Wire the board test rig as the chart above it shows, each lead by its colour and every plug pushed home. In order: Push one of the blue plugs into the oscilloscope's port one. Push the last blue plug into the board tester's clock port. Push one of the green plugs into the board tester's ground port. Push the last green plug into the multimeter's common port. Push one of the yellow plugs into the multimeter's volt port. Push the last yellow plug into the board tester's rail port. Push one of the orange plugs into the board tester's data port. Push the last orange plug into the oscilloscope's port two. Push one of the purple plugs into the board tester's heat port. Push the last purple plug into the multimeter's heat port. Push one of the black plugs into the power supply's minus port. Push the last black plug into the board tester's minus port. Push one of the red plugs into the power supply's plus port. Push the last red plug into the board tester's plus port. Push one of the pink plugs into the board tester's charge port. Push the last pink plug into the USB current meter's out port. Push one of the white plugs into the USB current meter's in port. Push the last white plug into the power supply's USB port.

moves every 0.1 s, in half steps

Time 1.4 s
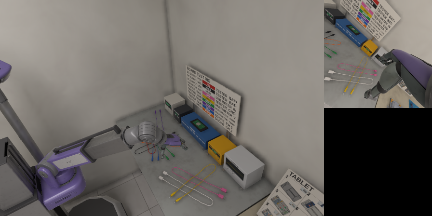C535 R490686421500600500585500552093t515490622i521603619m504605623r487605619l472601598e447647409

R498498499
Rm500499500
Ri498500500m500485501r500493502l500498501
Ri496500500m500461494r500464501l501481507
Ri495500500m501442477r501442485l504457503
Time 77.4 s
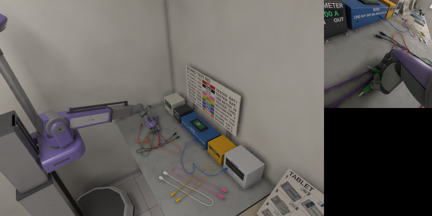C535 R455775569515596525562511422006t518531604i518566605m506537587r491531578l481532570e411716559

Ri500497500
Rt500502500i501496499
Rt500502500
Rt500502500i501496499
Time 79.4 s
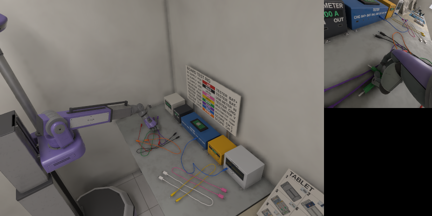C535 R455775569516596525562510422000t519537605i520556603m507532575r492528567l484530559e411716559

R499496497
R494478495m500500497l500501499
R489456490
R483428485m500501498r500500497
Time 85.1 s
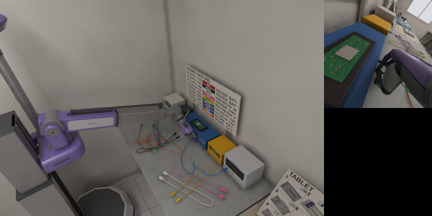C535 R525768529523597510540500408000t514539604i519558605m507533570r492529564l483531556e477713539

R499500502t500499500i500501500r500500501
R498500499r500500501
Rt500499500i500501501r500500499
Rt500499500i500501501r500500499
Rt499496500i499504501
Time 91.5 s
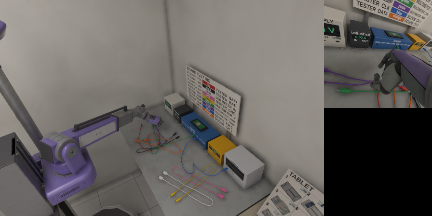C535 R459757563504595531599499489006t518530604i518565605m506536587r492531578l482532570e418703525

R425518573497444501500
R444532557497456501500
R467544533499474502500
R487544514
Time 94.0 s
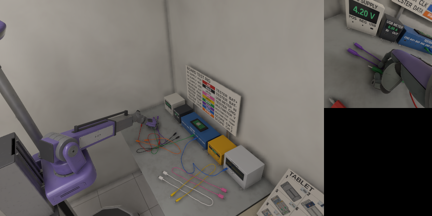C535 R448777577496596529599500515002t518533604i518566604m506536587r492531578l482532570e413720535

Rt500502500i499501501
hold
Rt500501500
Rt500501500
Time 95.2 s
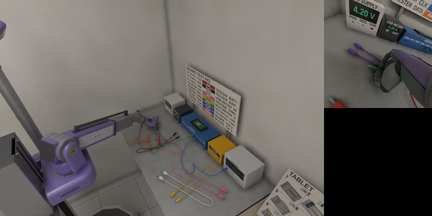C535 R448777578496596529599500515000t518538604i518566604m506536587r492531578l482532570e413720535

Rt501502498i501495499m500499498r500499498l501500499
Rt500498500i500500501m500500499r499500500l500500501
Rt500502500i500501501m499500500
Rm500500501
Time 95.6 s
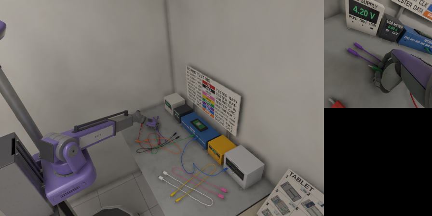C535 R448777577496596529599500515000t518538603i519565604m506536586r491531578l482532570e413720535

Rm500500501
Rr501500499
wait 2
Rt500501500
hold
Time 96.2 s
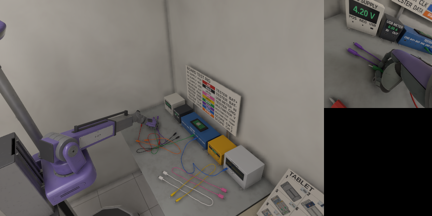C535 R448777577496596529599500515000t518540604i519565604m506536587r492532578l481532571e413720535

hold
hold
Rt500502497i500495499m500500498r500499498l501500499
Rt502510492i502487494m500498496r500499496l501499497
Rt503517487i504481489m500498496l502499496
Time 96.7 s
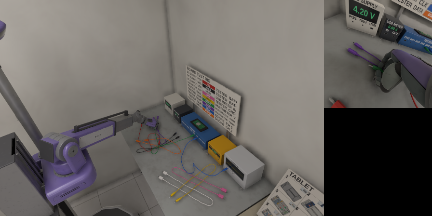C535 R448777577496596529599500515000t518541602i519563603m506536585r492531577l482532569e413720535

Ri504482489m500498496r500499496l502499496
Rt502517488i503484491m500498496r500499496l502500496
Rt502518486m500499496r500499496l502500496
Ri503485492m500499496r500499496l501499496
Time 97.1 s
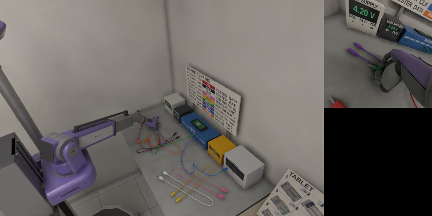C535 R448777577496596529599500515000t518541604i520560601m506533580r492530572l483531564e413720535

Rt502519485m500499496r500499496l501499496
Ri502484491m500499496r500499496l500500497
Ri503484491m500499496r500499496l500500498
R501502498m501499496r500499496l500500498
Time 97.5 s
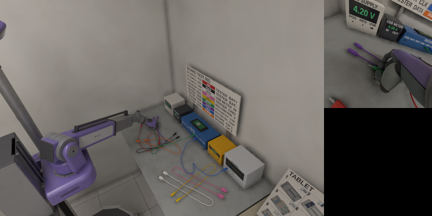C535 R448777577496596529599500515000t518541604i520560602m506532575r492529568l483530560e413720535

hold
Rt503519484i503484490m500500497r500500497l501501498
hold
hold
Rm500501498r499501498
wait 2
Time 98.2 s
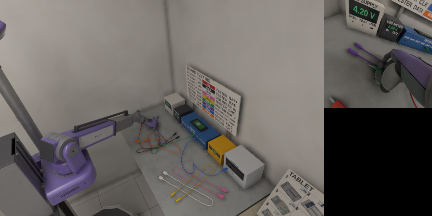C535 R448777577496596529599500515000t518541604i519560602m507532570r492529565l483531556e413720535

R501480498
R501454498
R501424498
R503410493500502500500
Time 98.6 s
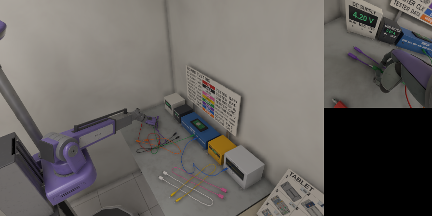C535 R448769577495596529599500515000t518541604i519560602m507533570r492529565l483531556e413713534

R524420469500510500500
R548440441500518500500
R569468416500526500500
R579488405498530499500
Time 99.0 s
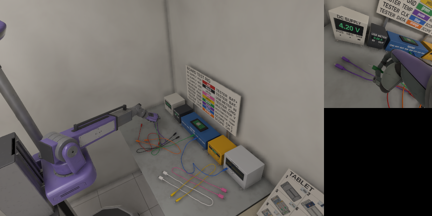C535 R456757568498596529600501504000t518541604i519560602m507533570r492529565l483531556e418703528

R581498399498532499500
R584500398498534499500
R585500397498534499500
R585500397498534499500
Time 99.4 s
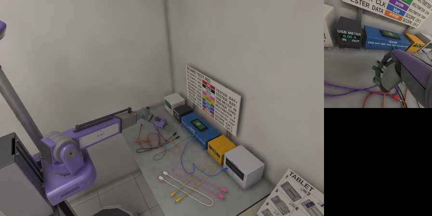C535 R473757549504596528598501483000t518541604i519560602m507533570r492529565l483531556e428702517

R582500397498534499500
R582500397498534499500
R584502398498534499500
R584502398498534499500
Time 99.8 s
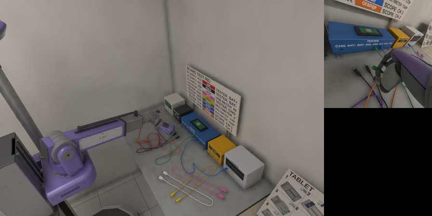C535 R489757529510596526592501461000t518541604i519560602m507533570r492529565l483531556e440702506

R583500400498534499500
R584500398498534499500
R584500398498534499500
R585500397498534499500
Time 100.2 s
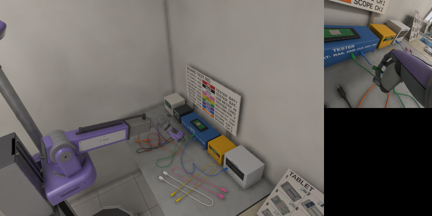C535 R505758510515596523581501442000t518541604i519560602m507533570r492529565l483531556e454703497

R587500397498534499500
R586500399498534499500
R585500401498534499500
R584500398498534499500
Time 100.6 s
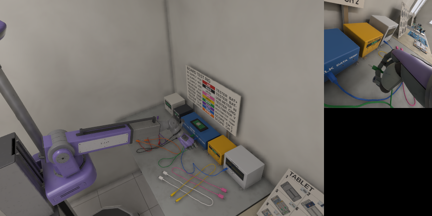C535 R522758490520596519566501425000t518541604i519560602m507533570r492529565l483531556e470703487

R583500400498532499500
R579504409498530499500
R568524437498522499500
R555546469498514499500
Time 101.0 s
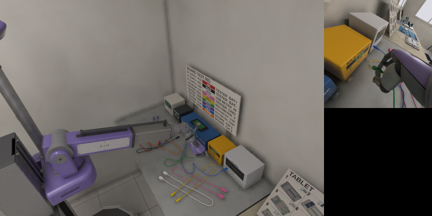C535 R537760473523596514551501414000t518541604i519560602m507533570r492529565l483531556e487705479

R536552495
R522542504
R509524504
hold
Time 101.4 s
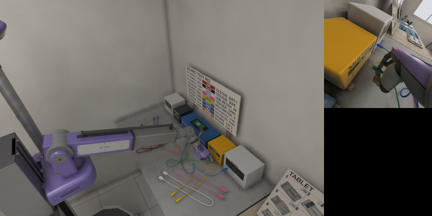C535 R543768473523596513548500413000t518541604i519560602m507533570r492529565l483531556e493713480

hold
hold
R505500507502506496500
R512504512503510495500
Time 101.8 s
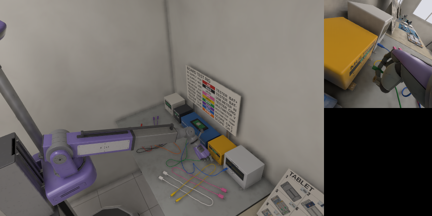C535 R544769474525596513547500412000t518541604i519560602m507533570r492529565l483531556e493713480

R517504515502510496500
R517500510
R514498509
R511498505
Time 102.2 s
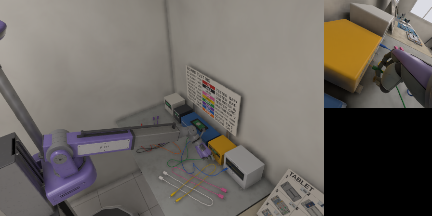C535 R547769476526596512544500410000t518541604i519560602m507533570r492529565l483531556e496714483

hold
hold
hold
R504498502500502500500
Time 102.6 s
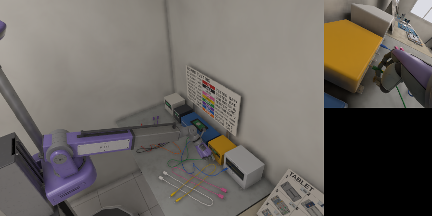C535 R547769476526596512544500410000t518541604i519560602m507533570r492529565l483531556e497714484

R507498503500504500500
R511498505500506500500
R513498506500506500500
R513500506500508500500
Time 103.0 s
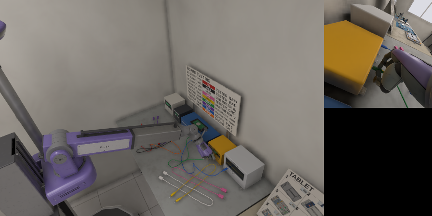C535 R549769477527596511540499408000t517541604i519560602m507533570r492529565l483531556e499715486

R513498506501508498500
R514500507500506500500
R516500508500506500500
R516500508
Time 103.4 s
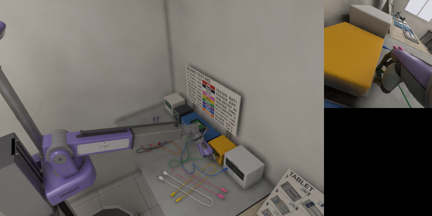C535 R550769478528596510535499406000t515541604i519560603m507533570r492529565l483531556e501715487

R513500506
R509500504502500501500
hold
hold
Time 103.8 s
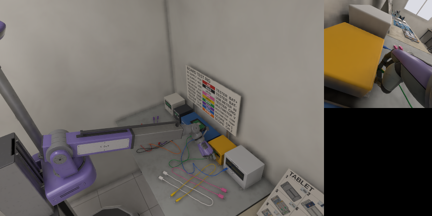C535 R551769478528596510535500406000t514541604i519560603m507533570r492529565l483531556e502715488

R505500503t506515489i503487492
R504500502t502505497i501495498l500500501
R500500500t500499500i501500500r500500501l500500501
R498500499i500501500r501500500l501500500
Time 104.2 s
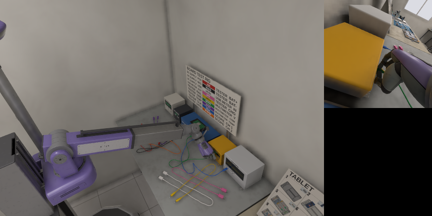C535 R551769478528596510535500406000t514540604i519561603m507533570r492529565l483531557e502714488

Rt500499500i500501500r500500499l501500500
Rt500499500i499501500r500500499
Rt500497501i499503501
R498500499t500492500i499506502m500500504r499500503l500499503
Rt502492500i499507502m500501507r499501507l499500509
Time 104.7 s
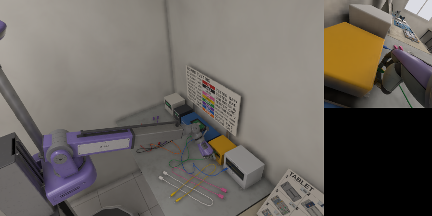C535 R551769478527596510535500406000t514536604i518565603m507533570r492529566l483531557e502715488

Rt503494500i499505502m500502512r499501506l499500507
R498494499t503497500i500500501m499502511
R495474497i500497500m499503508r500501503l500502507
R490454493500498500500m500501503r500501503
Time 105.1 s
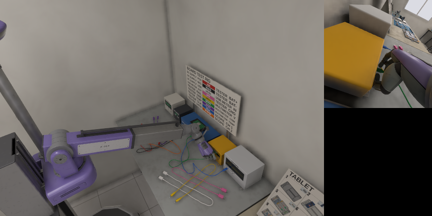C535 R550768478527596510535500406006t517530604i518568605m506535583r491530573l482531564e502713488

R481442484500486500500m500501503r500501503
R472446471500468500500m500501503r500501503
R464464459500448500500l500501502
R460484450500434500500
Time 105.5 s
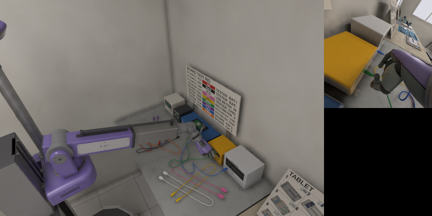C535 R546759473525596515552500415006t517530604i518566605m506536586r492532577l482532569e493705478

R460496445500426500500
R458500444501424498500
R458500444503424499500
R458498444503424499500
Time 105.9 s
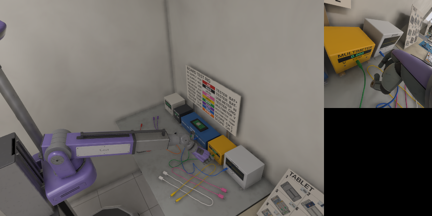C535 R537759464514596525587500450006t517530604i518566605m506536587r492532578l481533570e481704456

R462496444500424500500
R462498444500424500500
R461500446502424501500
R461498448503424499500
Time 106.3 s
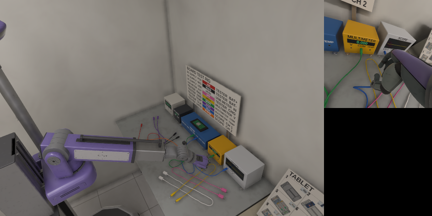C535 R529758454500596528600500498006t517530604i518566605m506536587r492532578l481533570e477703434

R461498448503422499500
R462498451503422499500
R462498451502422501500
R462498451501422503500
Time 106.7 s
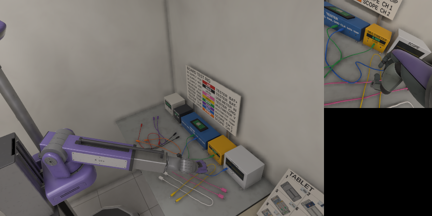C535 R521758444488596525588499547006t517530604i518566605m506536587r492532578l481533570e481704416

R460500450501422503500
R460500450503422504500
R459498452501422503500
R459498452499422502500
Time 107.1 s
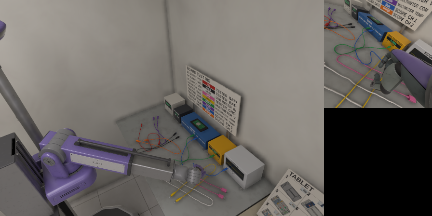C535 R513758434477596515553499585006t517530604i518566605m506536587r492532578l481533570e489704404

R457498451498424499500
R456500452497424496500
R456498452497422496500
R456498452498422499500
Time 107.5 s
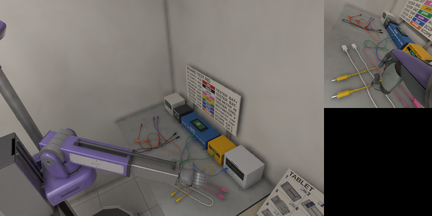C535 R505758424476597501505500600006t517530604i518566605m506536587r492532578l481533570e495704400

R459498452497424505500
R461502452497428510500
R466512459497436510500
R473526469498448508500
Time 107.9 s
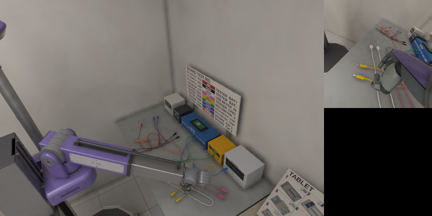C535 R497759415476596489459500591006t517530604i518566605m506536587r492532578l481533570e500705400

R482540482497468505500
R493544492
R498532499
R500512500
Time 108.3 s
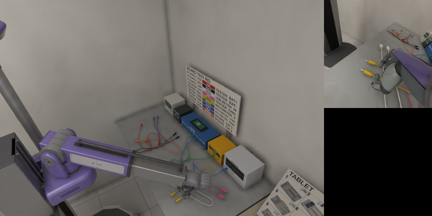C535 R495767413476596485447500585006t517530604i518566605m506536587r492532578l481533570e502712402

hold
hold
R487514494
R477530487
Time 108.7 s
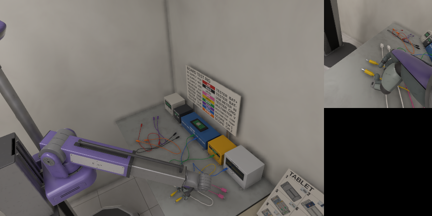C535 R494769412475596485447500585006t517530604i518566605m506536587r492532578l481533570e501713402

R474540485500502500500
R481538489
R490532493
R497524496
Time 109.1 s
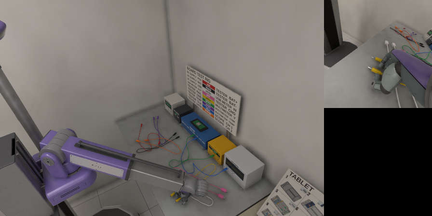C535 R491776410475596485447500585006t517530604i518566605m506536587r492532578l481533570e498719400

R500514500
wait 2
R498498499t500501500i500499500
Rt500505500i500496500
hold
